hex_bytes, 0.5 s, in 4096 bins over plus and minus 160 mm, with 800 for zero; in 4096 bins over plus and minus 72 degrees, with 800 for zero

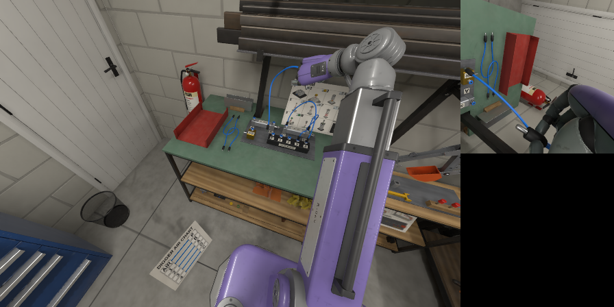R 269 256 558, 25 50 83, -96 27 12, 0, tips 17 36 104, 19 59 105, 7 32 69, -8 29 63, -17 31 56. Base. Head 20 50. Camera 1542, 0 77 64, 100 0 0

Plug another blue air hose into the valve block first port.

9EF89A928800800800FF9800800800800800800800800800800800800800800800800800800800800
